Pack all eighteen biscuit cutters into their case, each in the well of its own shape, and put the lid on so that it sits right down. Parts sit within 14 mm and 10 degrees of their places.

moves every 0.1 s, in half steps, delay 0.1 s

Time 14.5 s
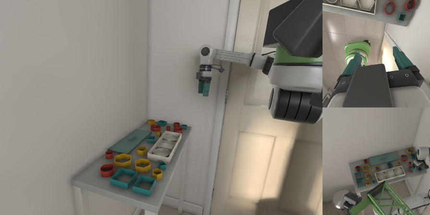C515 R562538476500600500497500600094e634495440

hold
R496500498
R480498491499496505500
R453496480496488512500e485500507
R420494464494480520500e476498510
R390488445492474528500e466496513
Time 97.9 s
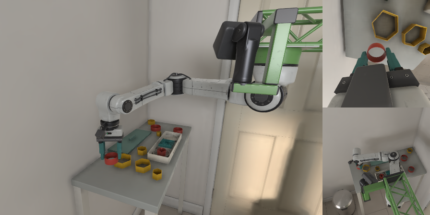C515 R455592394499600500599501513055e520522445

R595492560499490498500e575480574
R597498563499490498500e583482571
R597500563501490497500
R596500561501490497500
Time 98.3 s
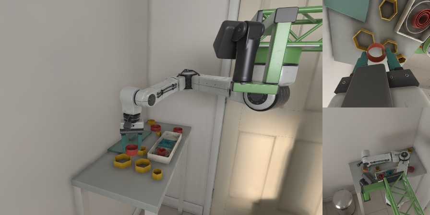C515 R474590406499600500598501520055e536517461

R596500561500490500500
R597502563500490500500
R591506557500490500500e597488540
R576510548501490497500e581492530
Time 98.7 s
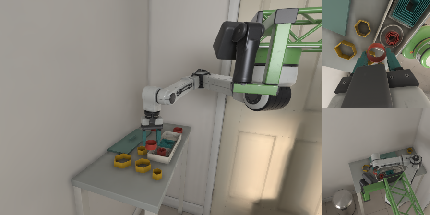C515 R496590421499600500596501528055e561515475

R556516534501492497500e558502519
R534522521500494500500e537510511
R516520511
R505512504
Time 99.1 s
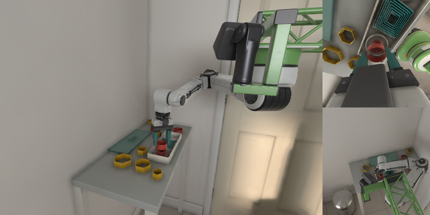C515 R504594426499600500595500532055e570516478

R502508499
R500502500
hold
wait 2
R500506500
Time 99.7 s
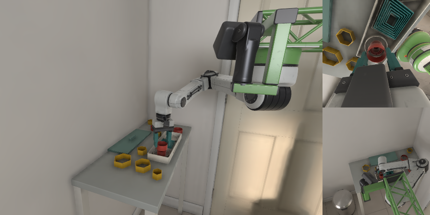C515 R504595426499600500595500532055e571517478

R500518500
R500534500
R500544500
R500536500
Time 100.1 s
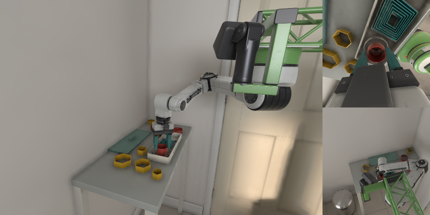C515 R504600426499600500595500532055e570520478

R500520500
R500508500
hold
hold
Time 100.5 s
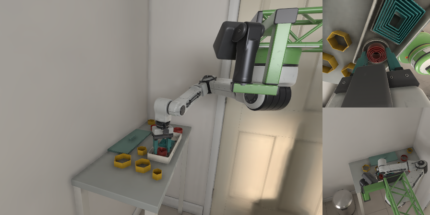C515 R504604426500600500595500532055e570524478

R500500500500500500521
hold
hold
hold
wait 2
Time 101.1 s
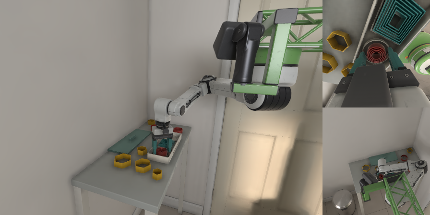C515 R504604426500600500595500532075e570524478

hold
hold
R500486500
R500464500
R508454521500494500500e522458505
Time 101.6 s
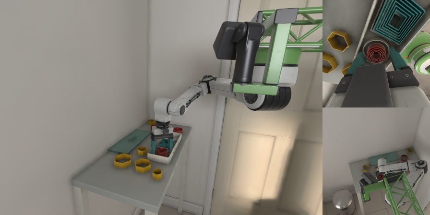C515 R504603426500600500595500532076e570523478

R524458558500484500500
R535472589500474500500
R539486603500468500500
R539496607500466500500e582478504
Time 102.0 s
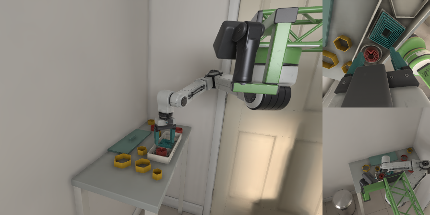C515 R508595437499600500591500542076e580516480

R541500606500466500500
R541500606502464499500
R541498606502464499500
R541500606500464500500e555488495
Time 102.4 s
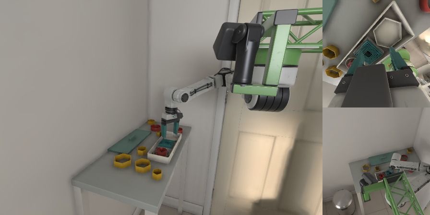C515 R518595462500600500575500566076e600512480

R541500606500466500500
R539500607502466499500
R539500607502464499500
R538502598500464500500e526504496
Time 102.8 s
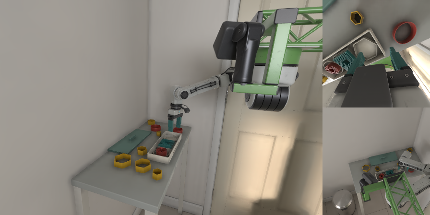C515 R526595484500600500557500582076e609512479

R532508584500464500500e515506498
R523516561502468499500e509510499
R514520538502476499500e503514501
R507518519500486500500e498508501
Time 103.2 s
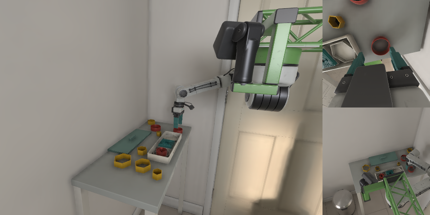C515 R532597499500600500538500593076e612513479

R501514506e500504500
R500506500e500502500
Re500502500
hold
